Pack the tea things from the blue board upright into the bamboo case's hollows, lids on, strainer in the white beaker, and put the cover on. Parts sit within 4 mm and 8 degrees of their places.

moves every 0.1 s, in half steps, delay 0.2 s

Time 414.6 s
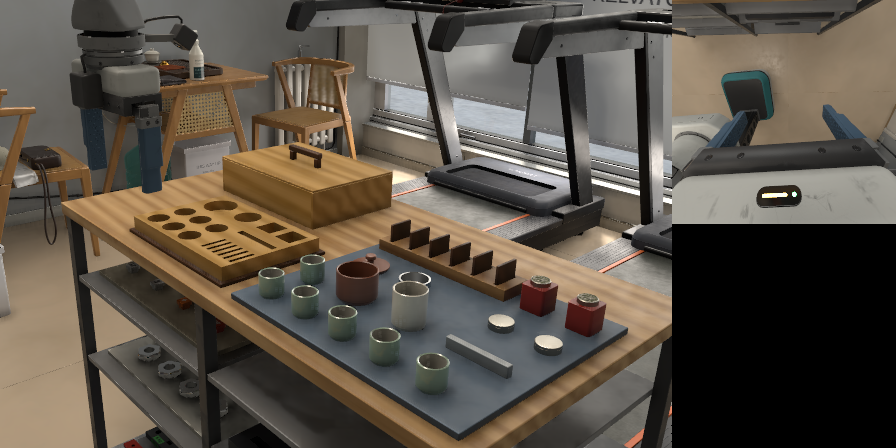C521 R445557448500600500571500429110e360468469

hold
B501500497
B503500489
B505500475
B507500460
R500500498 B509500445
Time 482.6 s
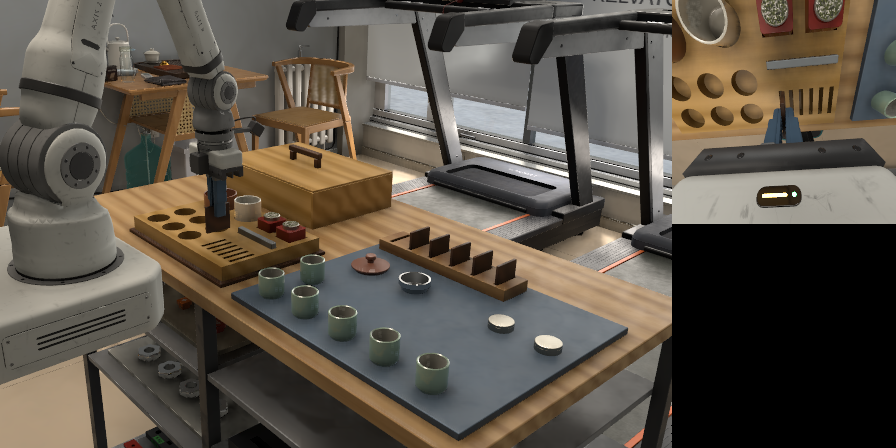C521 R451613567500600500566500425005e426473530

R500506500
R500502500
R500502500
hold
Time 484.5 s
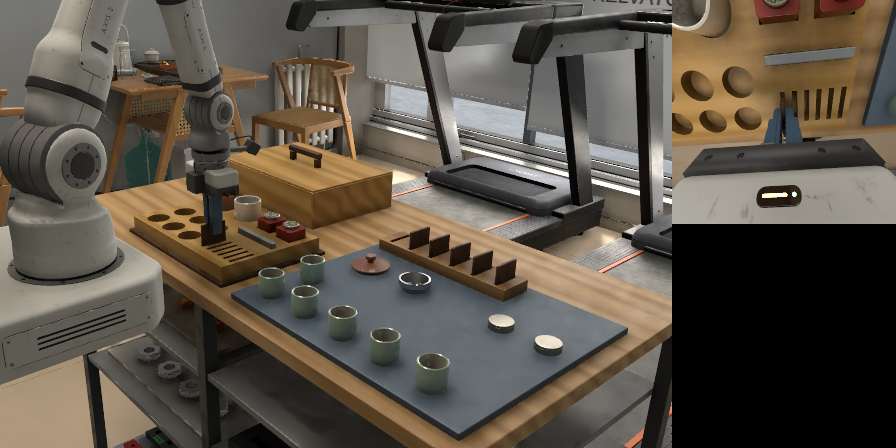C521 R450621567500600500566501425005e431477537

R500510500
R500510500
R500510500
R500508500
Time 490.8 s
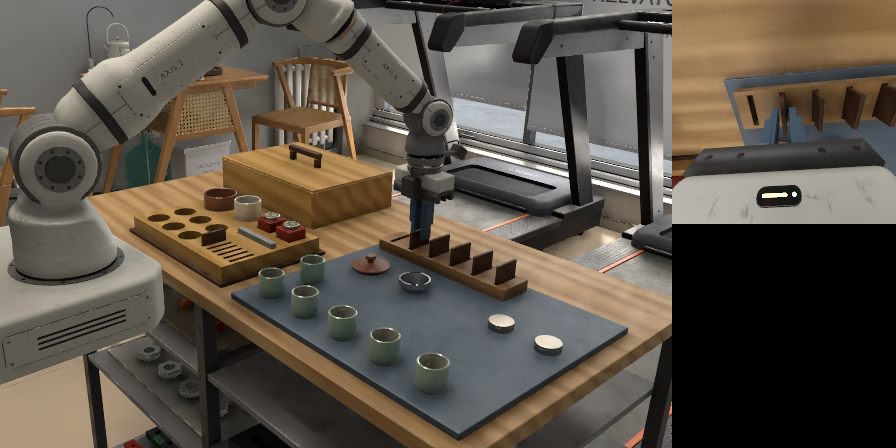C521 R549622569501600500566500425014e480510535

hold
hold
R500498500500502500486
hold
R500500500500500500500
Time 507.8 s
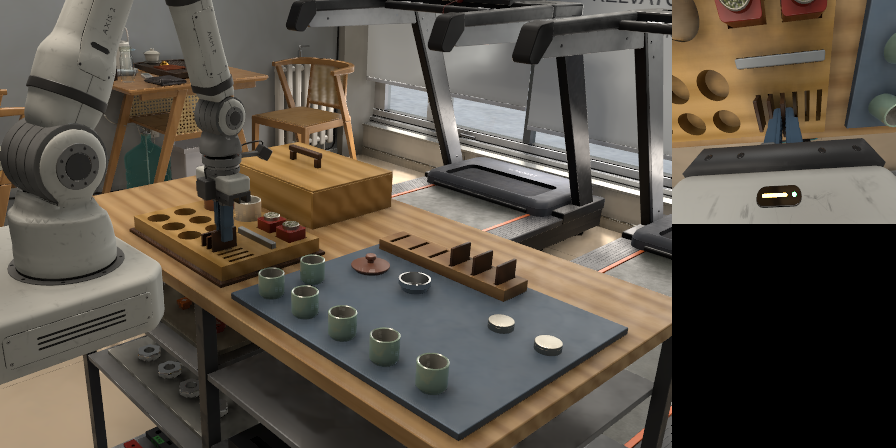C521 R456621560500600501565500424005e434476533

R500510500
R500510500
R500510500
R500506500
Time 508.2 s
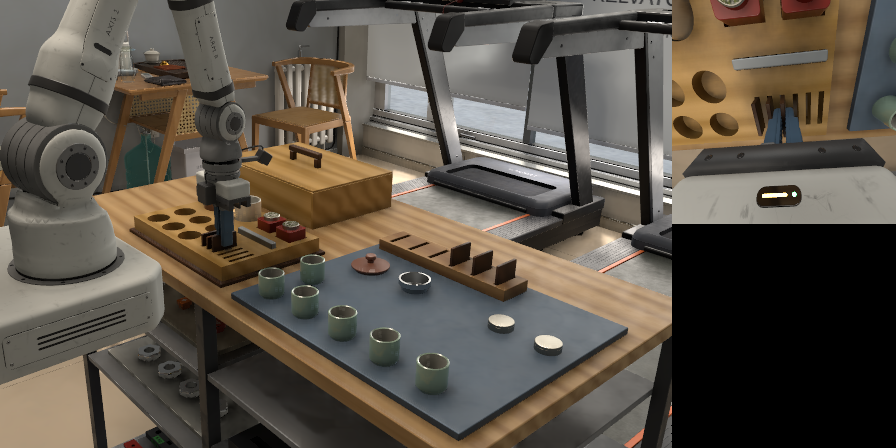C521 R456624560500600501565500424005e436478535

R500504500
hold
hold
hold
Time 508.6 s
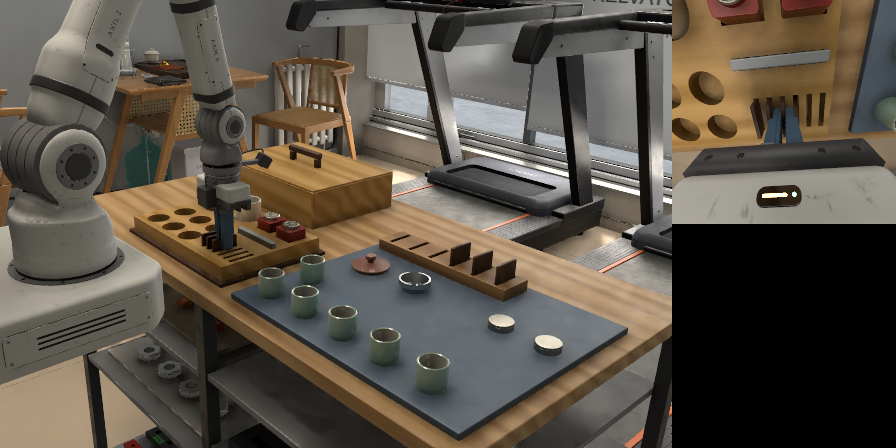C521 R456624560500600500565500424005e437478536

R500502500500500500510
R500502500500500500505
hold
hold
hold
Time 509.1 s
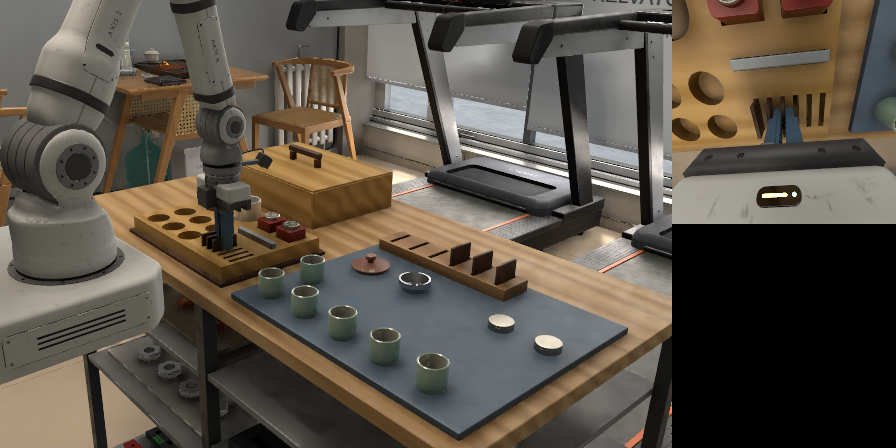C521 R456625560500600500565500424012e437478536

hold
hold
hold
hold
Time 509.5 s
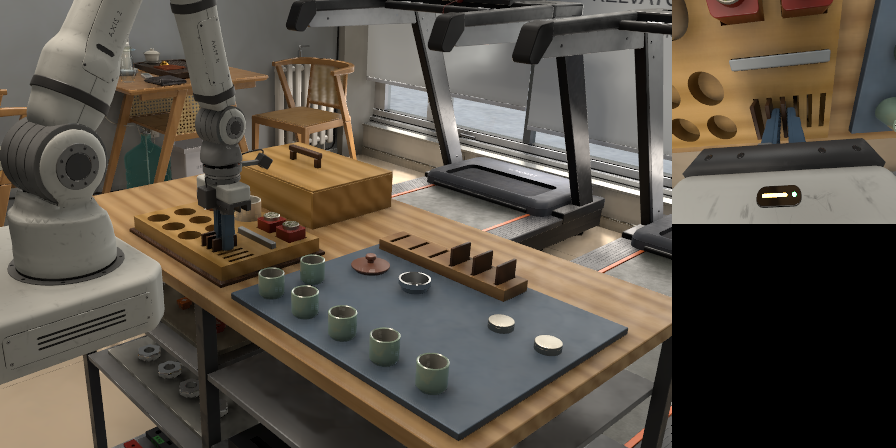C521 R456625560500600500565500424010e437478536

hold
hold
hold
hold
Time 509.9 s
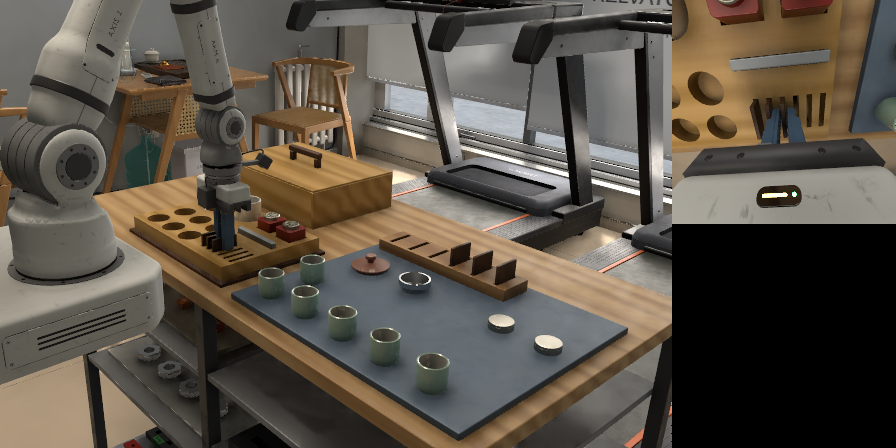C521 R456625560500600500565500424010e437478536

hold
hold
R500482498
R500464498
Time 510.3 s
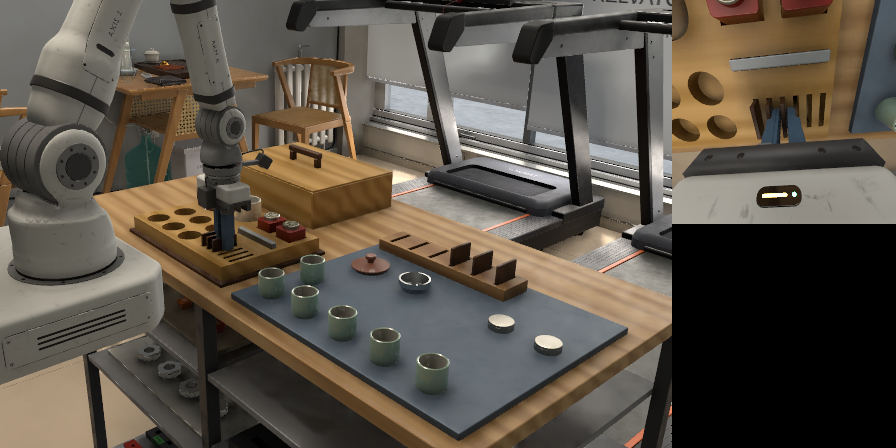C521 R456625560500600500565500424010e437478536

R498448498
R502442502
R514452500
R532468496
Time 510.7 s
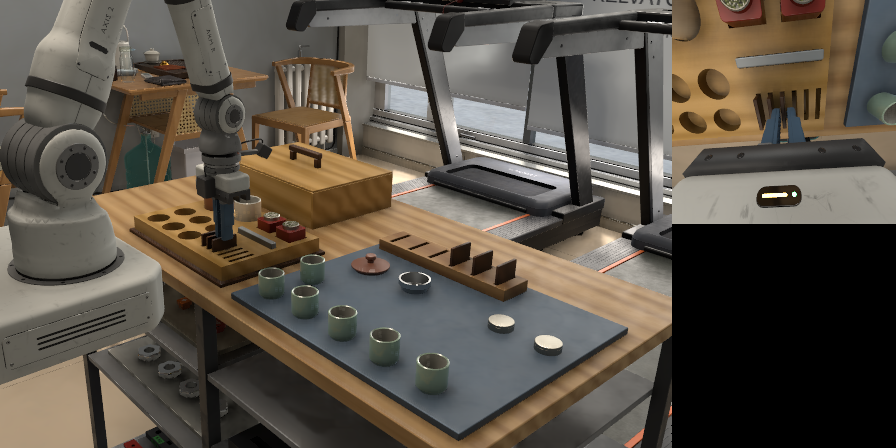C521 R456616560500600501565500424010e430473527

R560480495
R584488493500500500512
R598492491
R604496492
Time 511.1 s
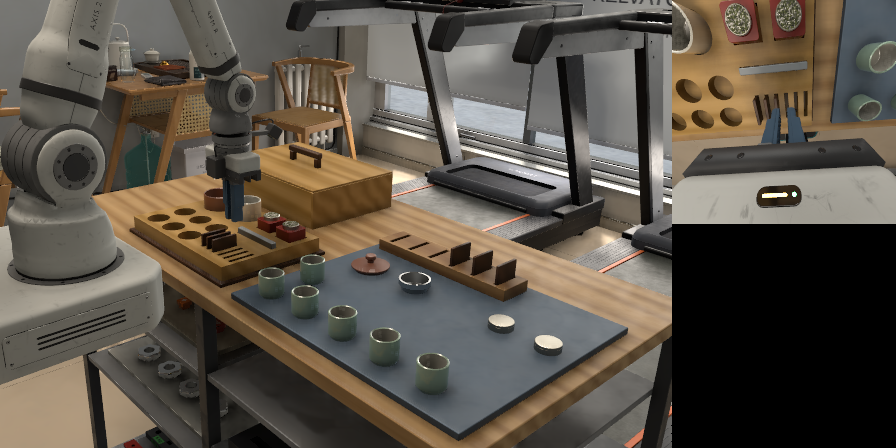C521 R468609559500600501565501424010e432473524

R604498492
R606498491
R606498489
R606500489
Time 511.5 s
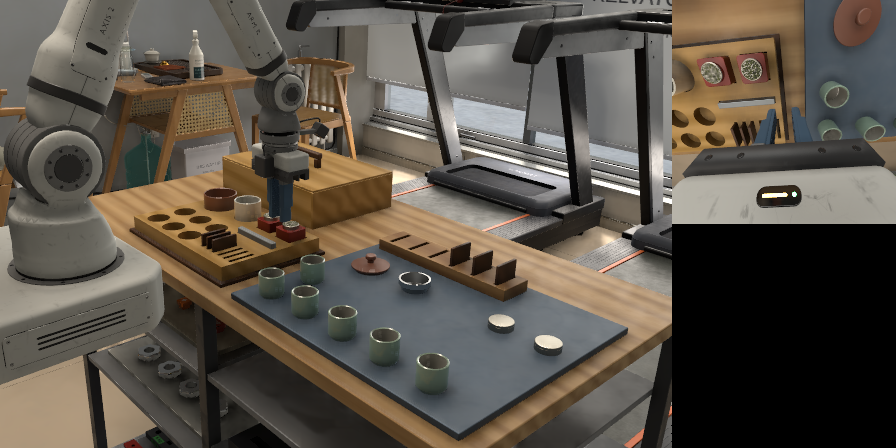C521 R488609557499600501565501424022e444477524

R606500491
R606500491
R604500492
R604500492
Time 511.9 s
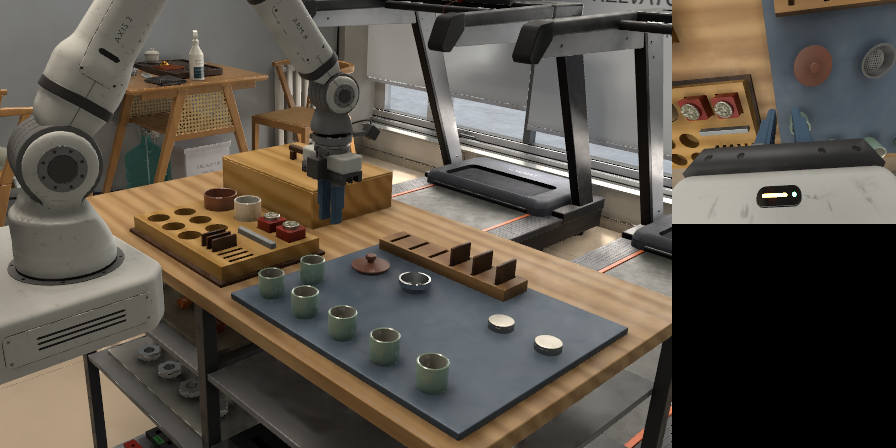C521 R511609555500600501565501424022e457483524

R604500490
R606502489
R606502491
R604504492
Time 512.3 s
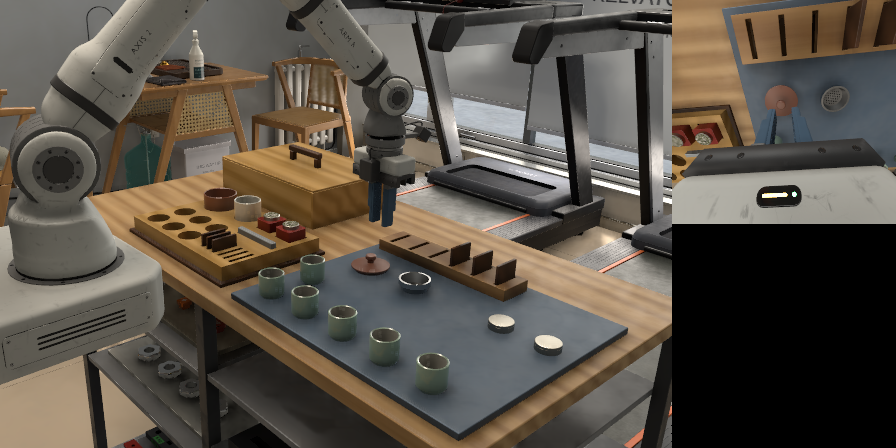C521 R537609552500600501565501424022e469493524

R602508490
R594514491
R572520493
R546522496
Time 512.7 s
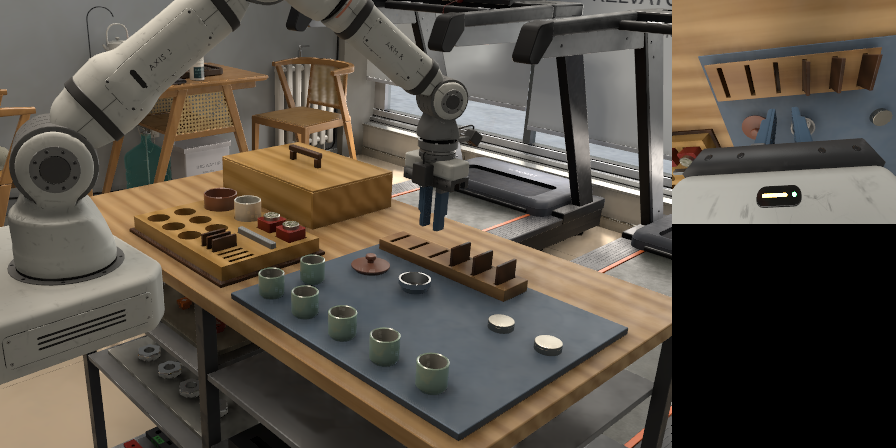C521 R558610550499600500565501424022e482506524

R522514498
R508506499
hold
R500500500
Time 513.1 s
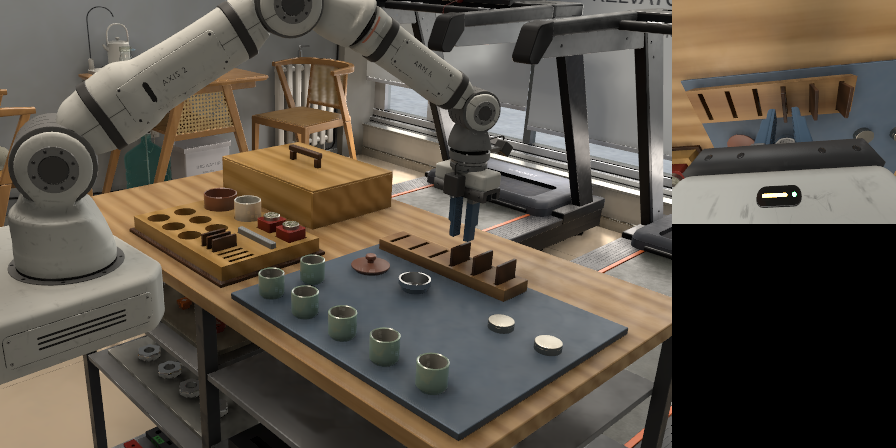C521 R565614550500600500565501424022e487512524

hold
hold
R498508500500498500500
R498520500500498500492
R500532500
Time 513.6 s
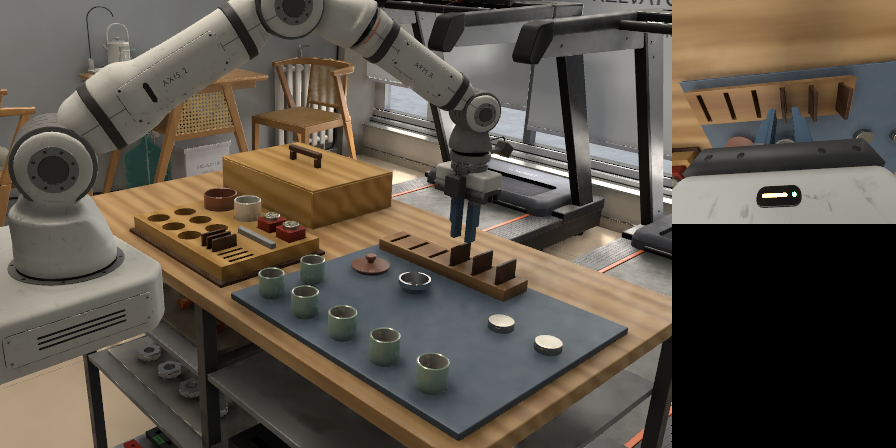C521 R565615550500600501566500425022e487513524

R500536500
R500528500
R500516500
hold
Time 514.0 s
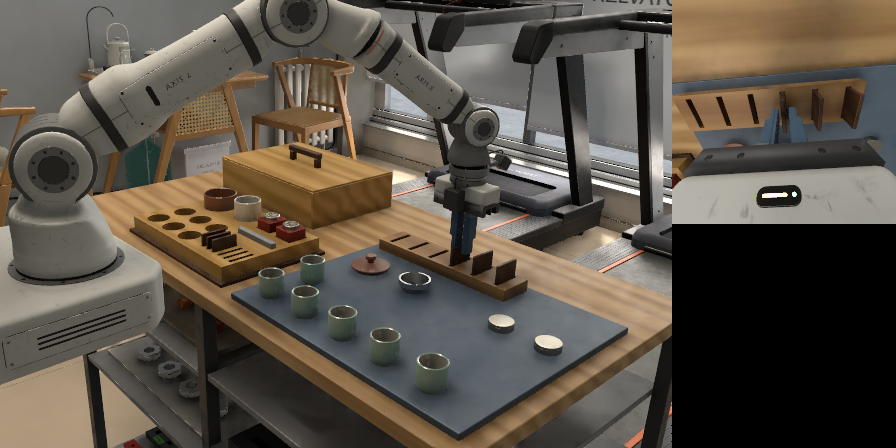C521 R565621550500600500566500425014e489516525

hold
hold
R498500498500500500486
hold
R500498500
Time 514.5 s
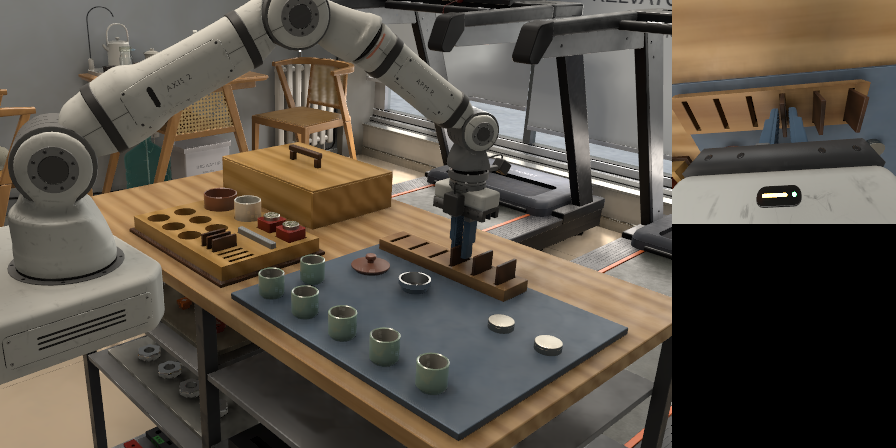C521 R565622550500600500566500425014e489516525

hold
hold
hold
hold
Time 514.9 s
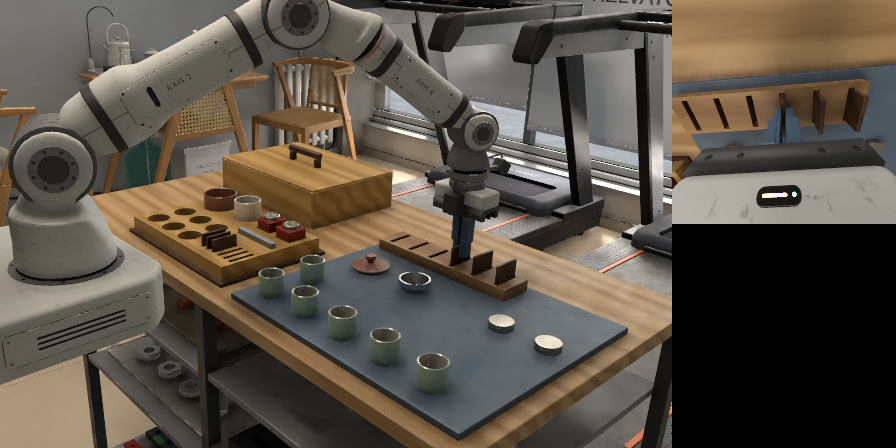C521 R565622550500600500566500425005e489516525

hold
R500482500
R500462500
R500448500
R496444499
R476458500
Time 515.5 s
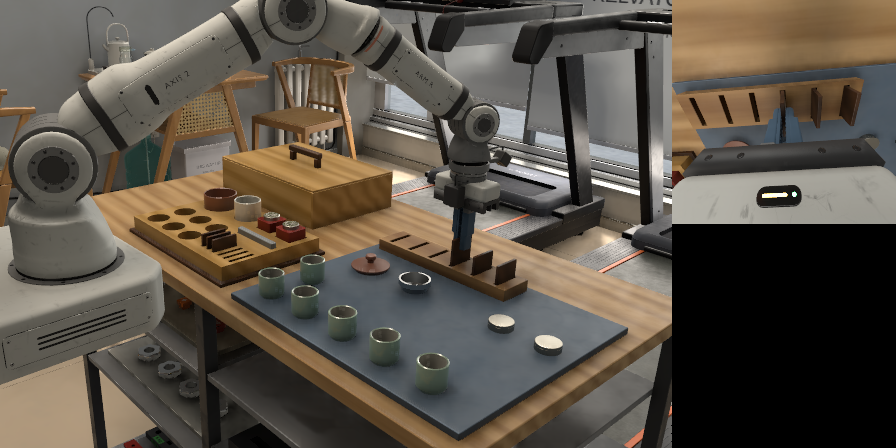C521 R565614550500600501566500425005e487513525

R450474503
R422488506
R401492505
R392496507
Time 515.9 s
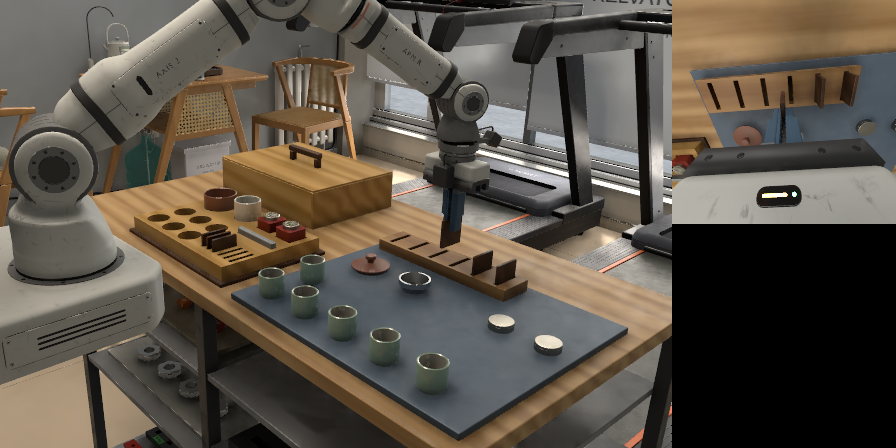C521 R555609550500600501566500425005e479503524

R389498506
R387500506
R389498506
R390498507
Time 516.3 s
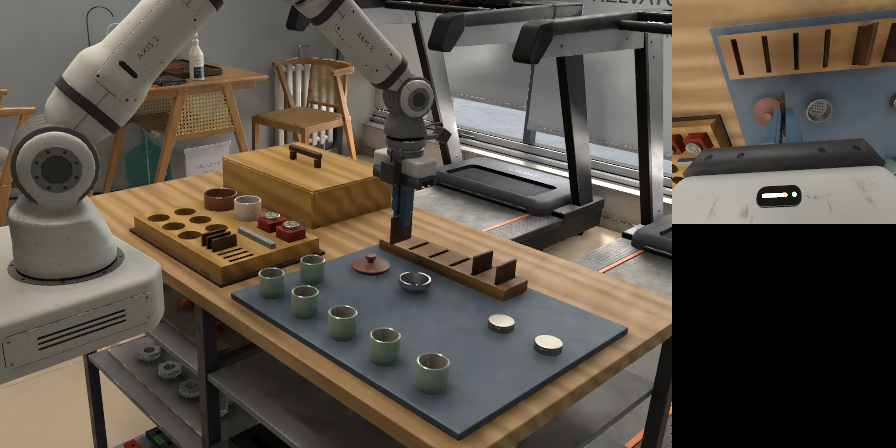C521 R528609552501600501566500425005e466490524

R390500507
R389500506
R389500506
R390500507
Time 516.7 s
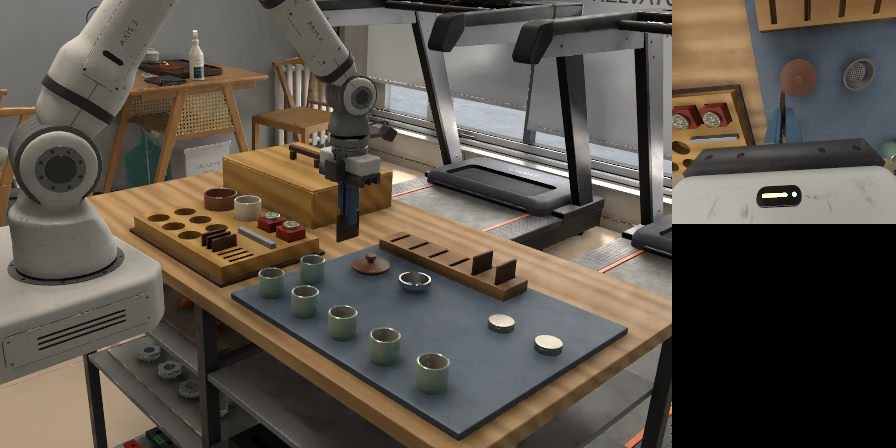C521 R507609553501600500566500425005e453481524

R390500507
R389500506
R391504505
R394508507500502502500
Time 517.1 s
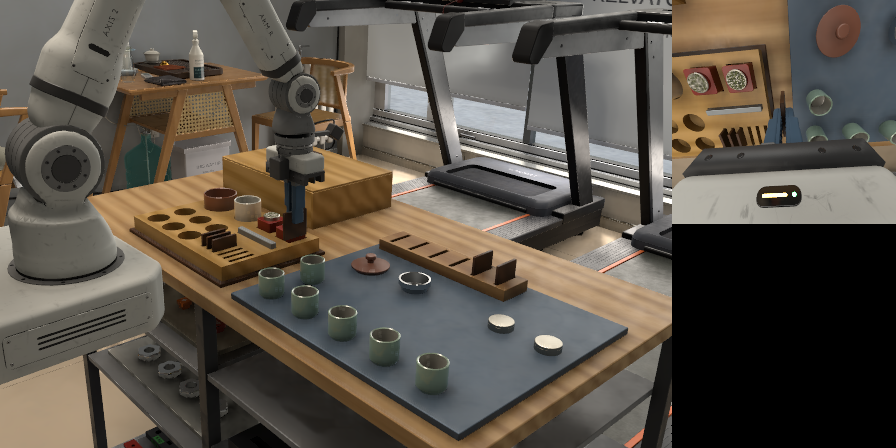C521 R483609555501600500566500425005e439475523

R400514508
R422520506
R450524503
R476520500
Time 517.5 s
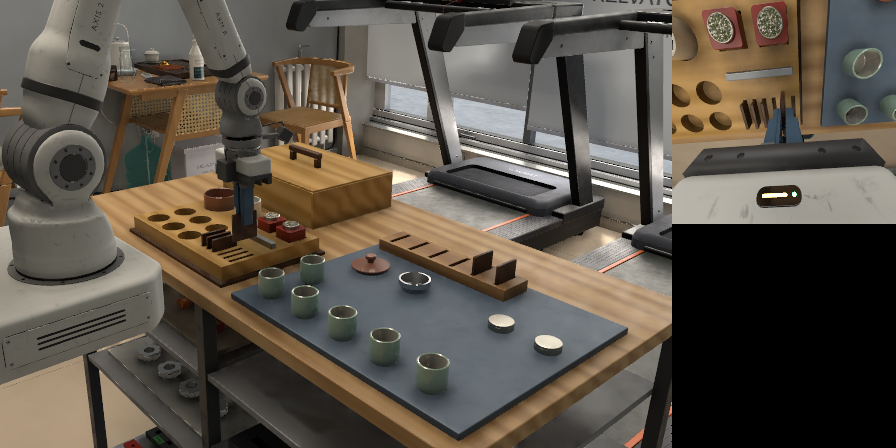C521 R462612556500600500565500424005e431472524

R494514501
R500508500
hold
hold
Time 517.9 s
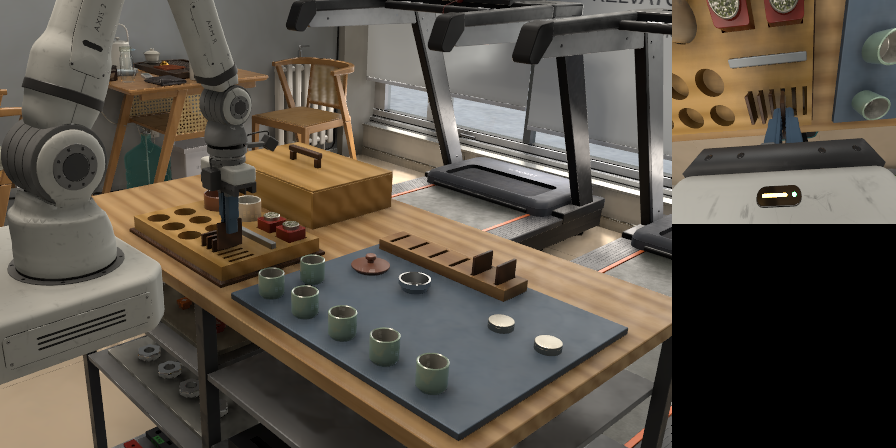C521 R459615556500600501565501424005e432473526

R500500500
hold
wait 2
R498502498
R498504498
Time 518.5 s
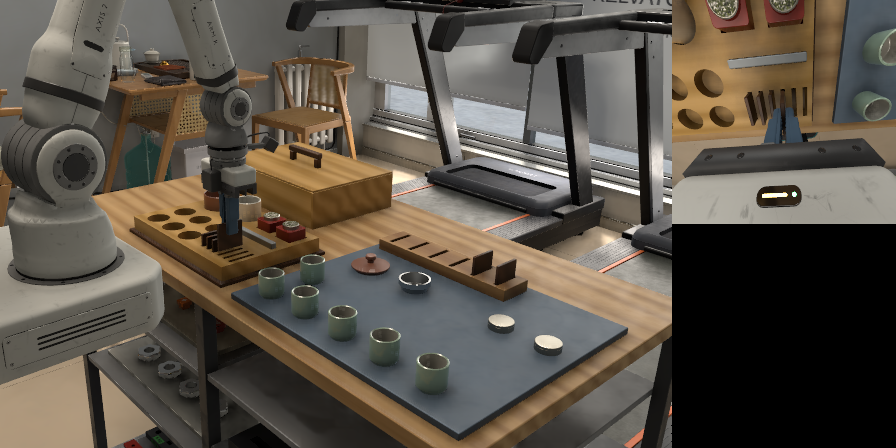C521 R459616556500600501565501424005e432473527

R500506498
R500508500
R500510500
R500510500
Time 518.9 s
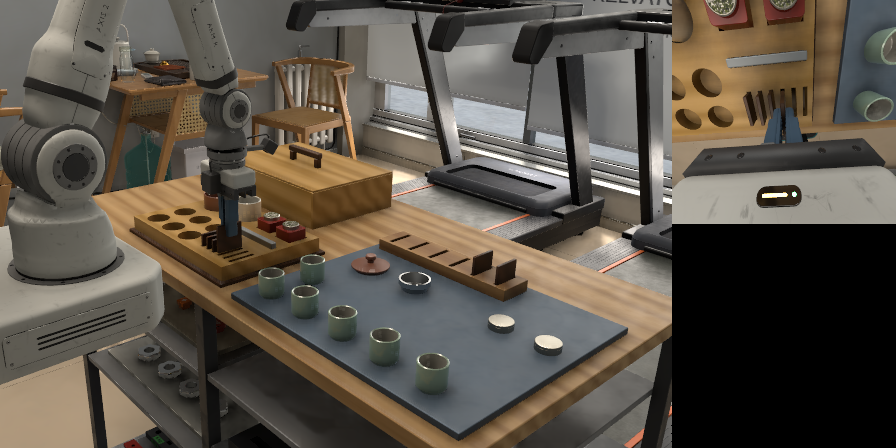C521 R459617556500600500565501424005e433474528

R500510500
R500510500
R500510500
R500510500
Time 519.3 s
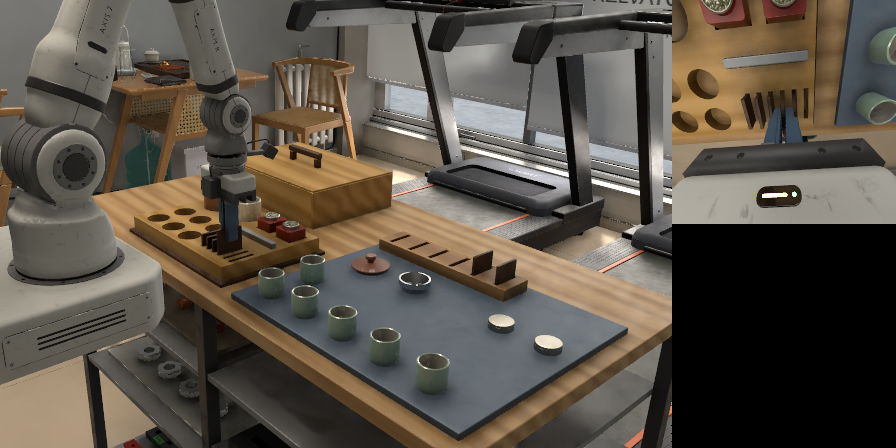C521 R459620556500600500565501424005e435475530

R500510500
R500512500
R500510500
R500510500
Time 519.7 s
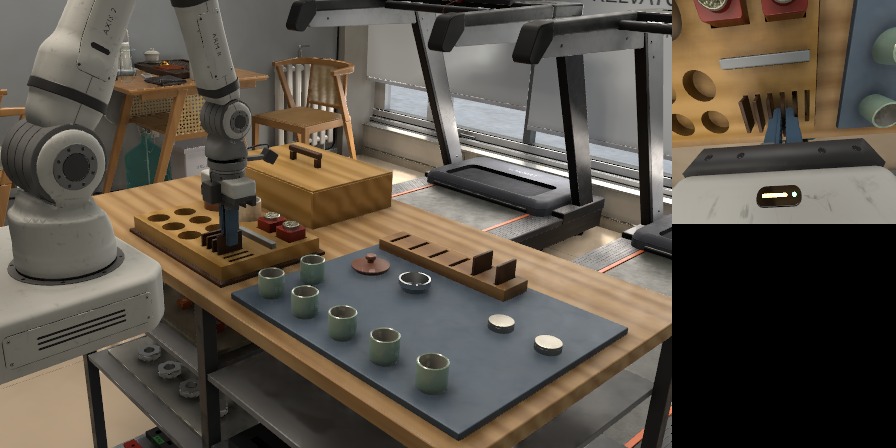C521 R459622556500600500565501424005e437476532

R500510500
R500510500
R500508500
hold
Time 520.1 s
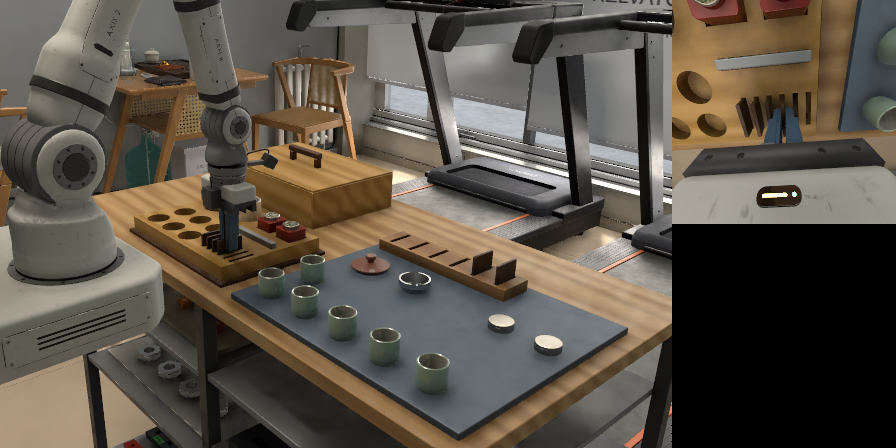C521 R459624556500600500565501424005e438478533

R500502500
hold
hold
hold
R500500500
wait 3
R500500500500500500510
R500500500500500500505
hold
hold
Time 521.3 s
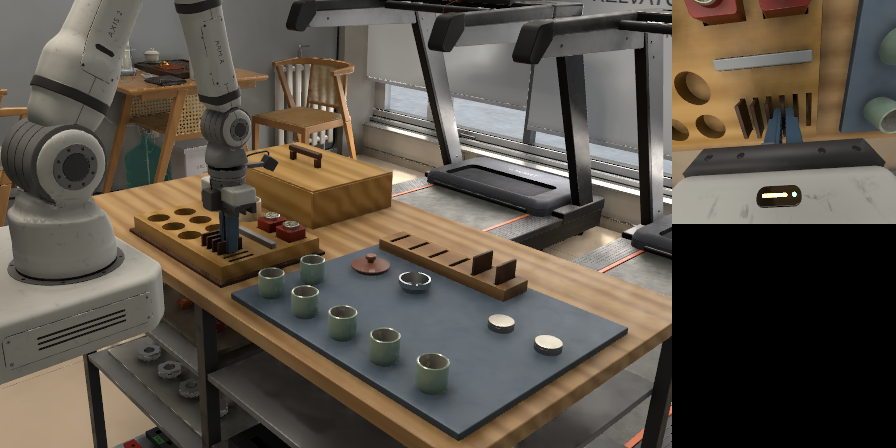C521 R459624556500600501565501424006e439478534

hold
hold
hold
hold
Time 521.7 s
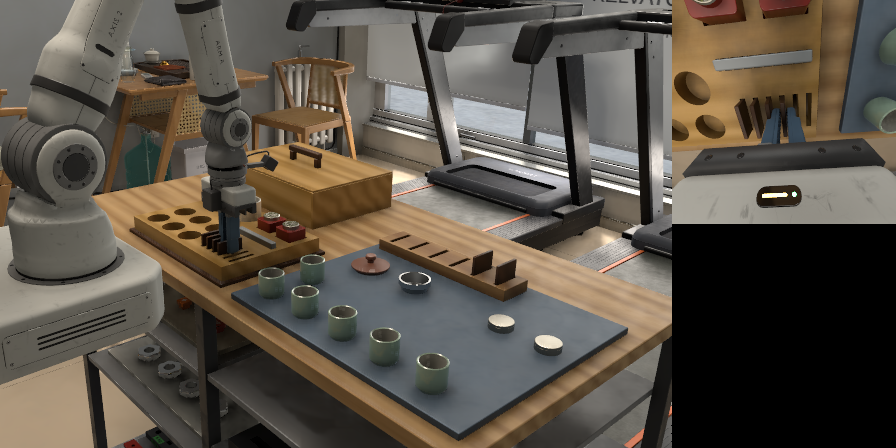C521 R459625556500600501565501424010e439478534

hold
R500484500
R500466500
R500452498
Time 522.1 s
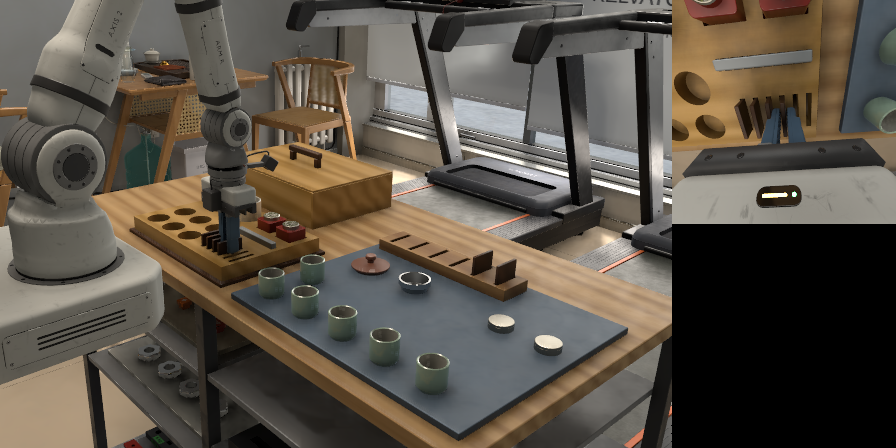C521 R459623556500600500565501424010e438477533

R506448499
R526454497
R552464493500498500512
R579476488
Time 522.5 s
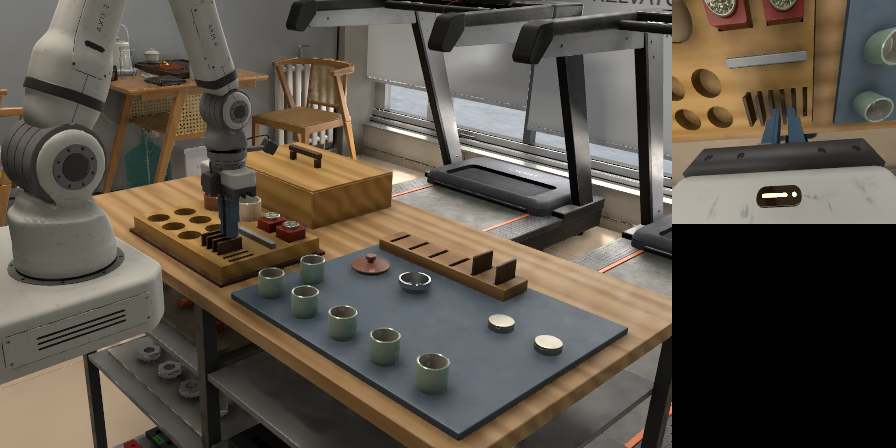C521 R460614556500600501565501424010e431472524

R597486487
R605492487
R605496485
R605498485
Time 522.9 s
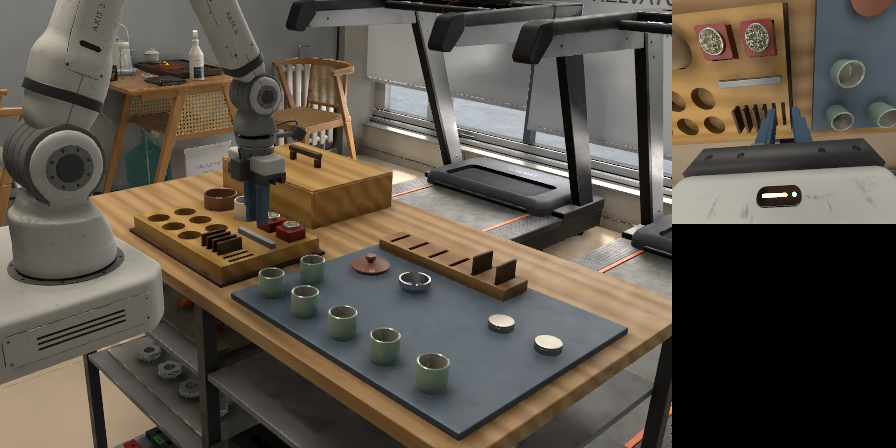C521 R478609554499600501566501425022e438474522

R607498485
R607500485
R607500485
R607500487
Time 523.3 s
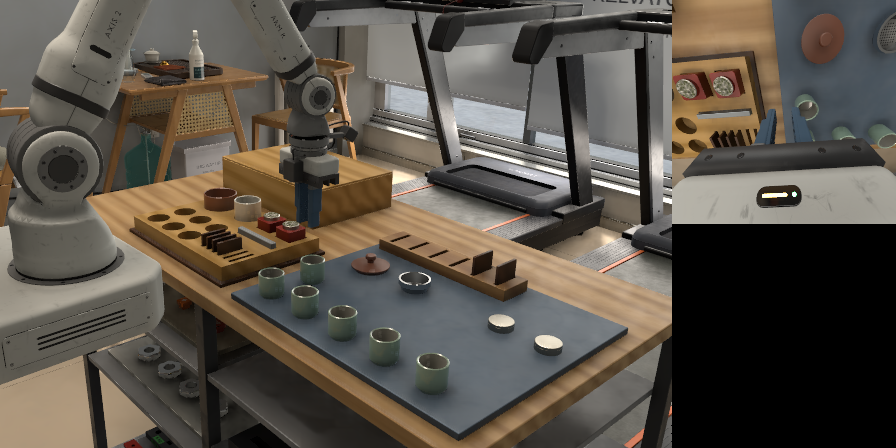C521 R504609550499600501566501425022e451479522

R607500487
R605500485
R605500485
R605500485
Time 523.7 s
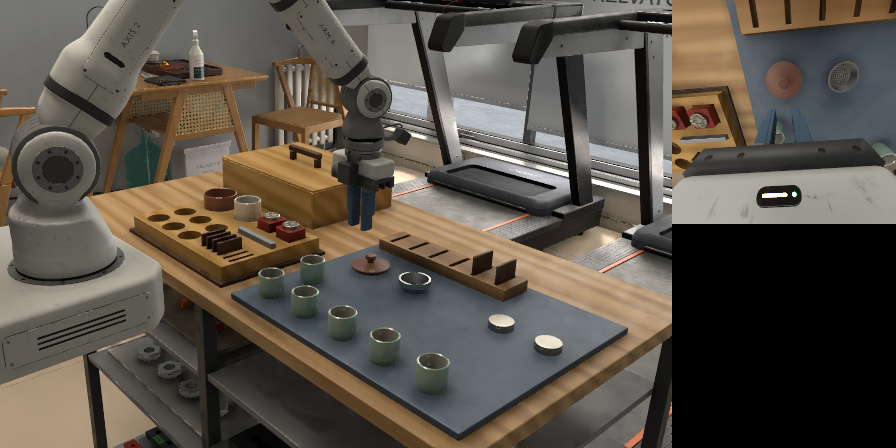C521 R524609547499600501566501425022e464487521

R607500485
R607502485
R605506485
R603510486
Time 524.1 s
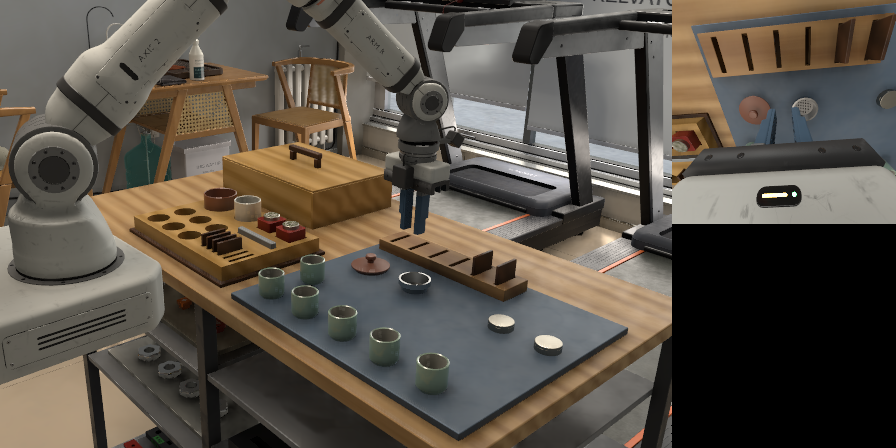C521 R547608544499600501566501425022e477499520

R595512487
R574518491
R548522496500500498500
R524516498
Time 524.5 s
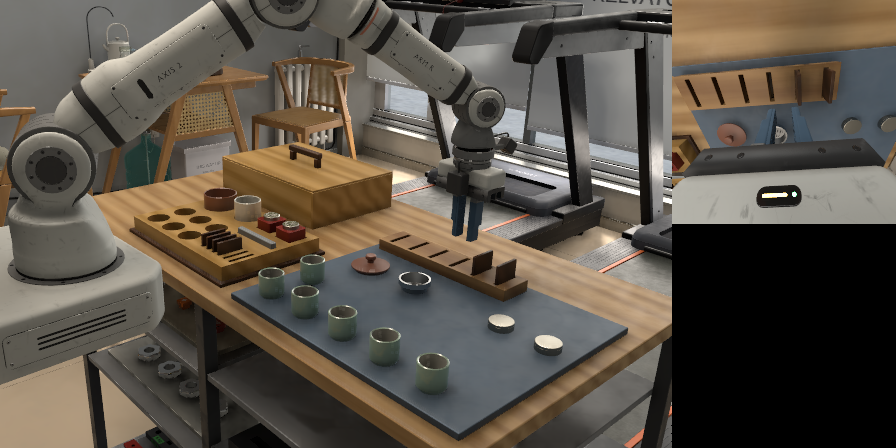C521 R570611541499600501566501425022e489514520

R508506499
hold
hold
R500500500
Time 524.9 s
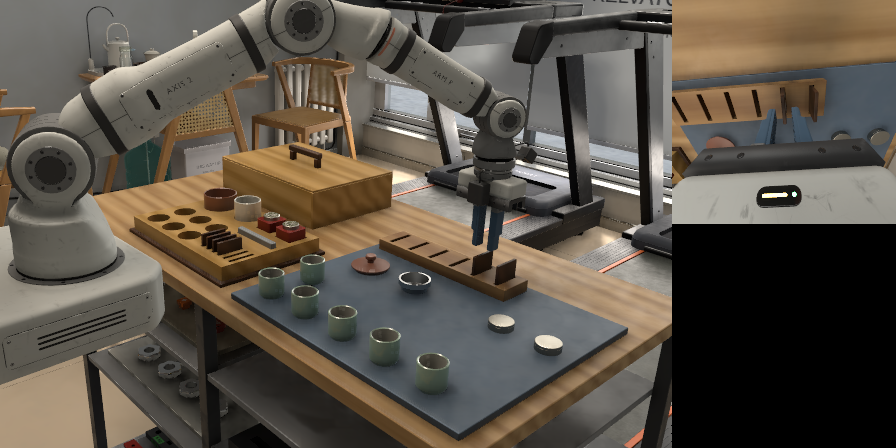C521 R573614540500600500566500425022e491517520

hold
R500502500
R500508500
R500518500500500500492
R498530500
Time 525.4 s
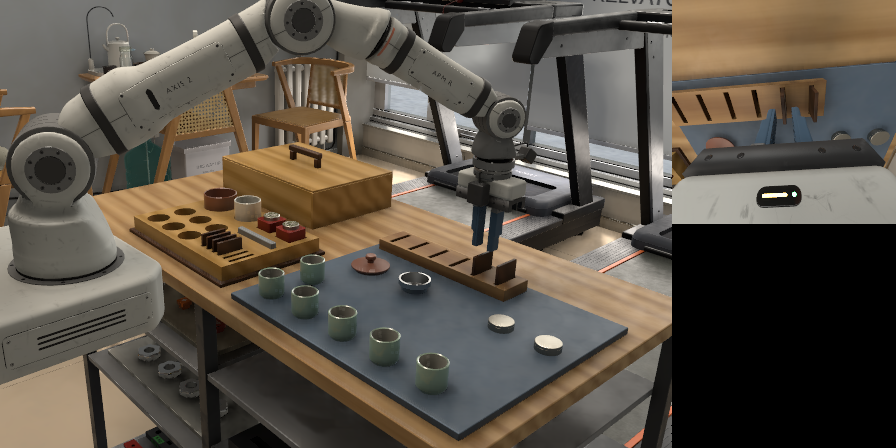C521 R573615540500600500566500425022e491518520

R498536500
R500528500
R500516500
hold
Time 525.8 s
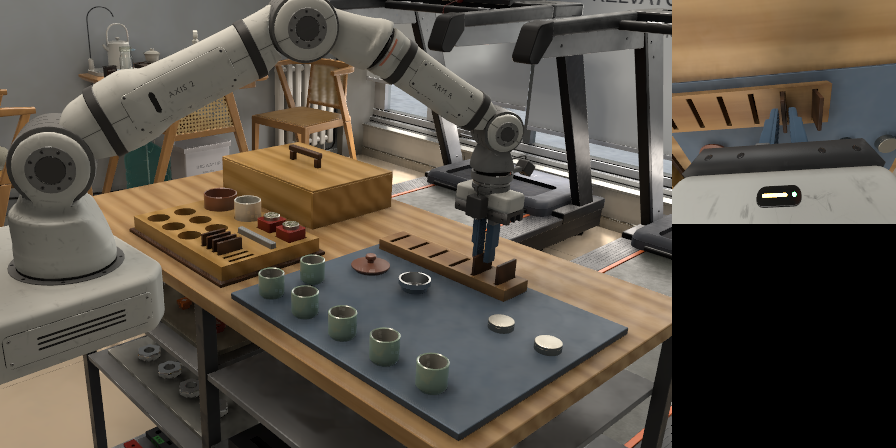C521 R573621540500600500566500425014e493521520

hold
R500500500
hold
R500500500500502500486
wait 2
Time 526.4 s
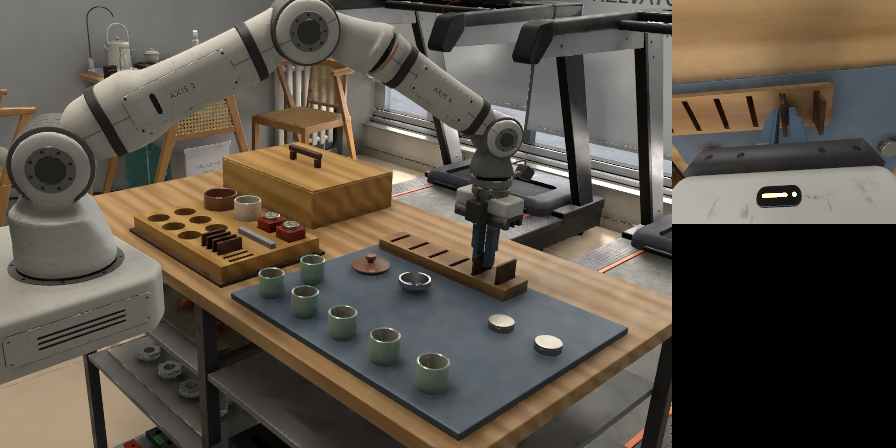C521 R573622540500600500565500424014e493521520

hold
hold
hold
hold
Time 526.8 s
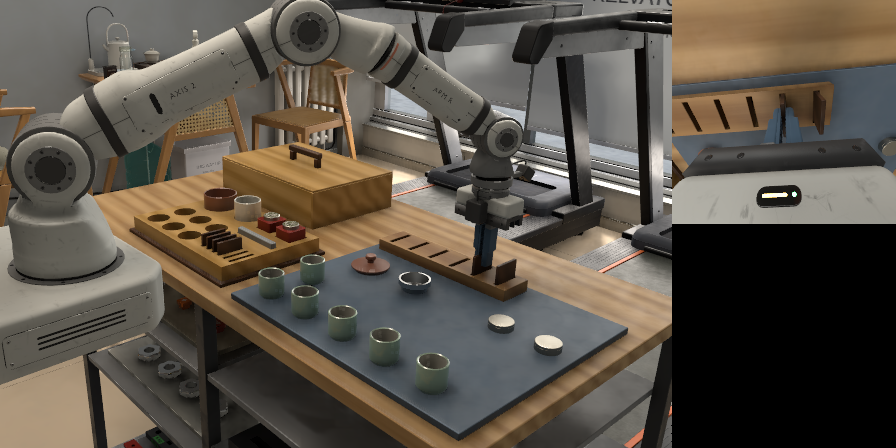C521 R573622540500600500565500424005e493521520

hold
R500484498
R500466498
R498452500
R494450501
R474456503
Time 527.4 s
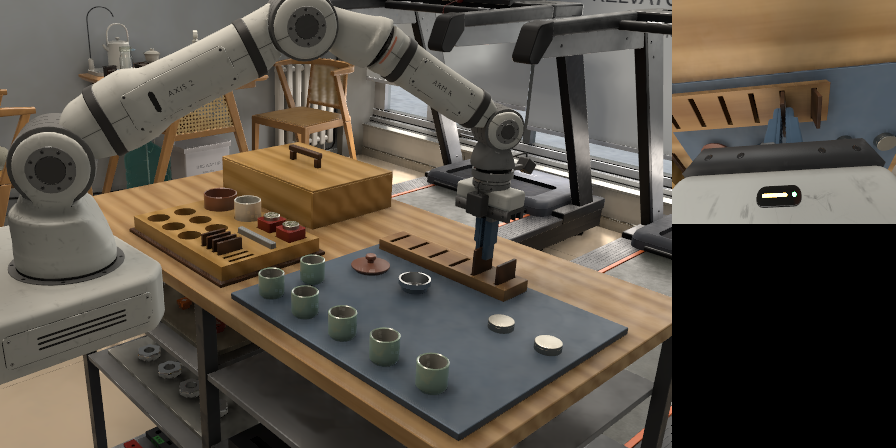C521 R573614540500600500565500424005e491518520

R448466505
R423476510
R406484511
R396490510
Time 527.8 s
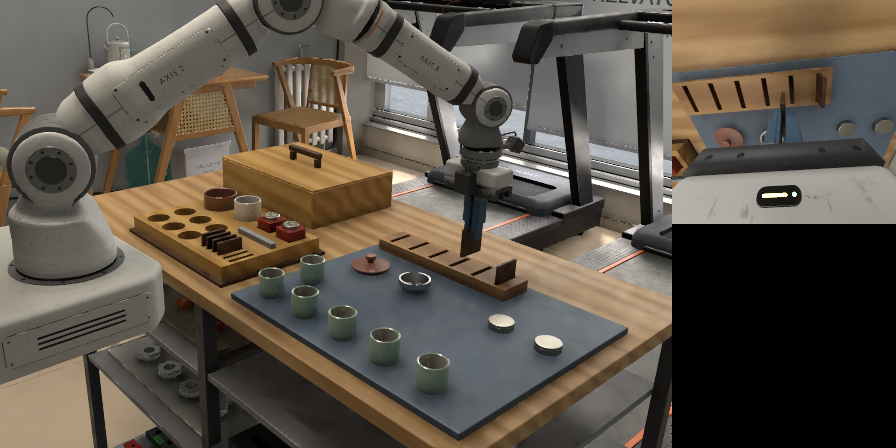C521 R560608542500600500565500424005e484506520

R394494511
R397496512
R397498512
R394500511
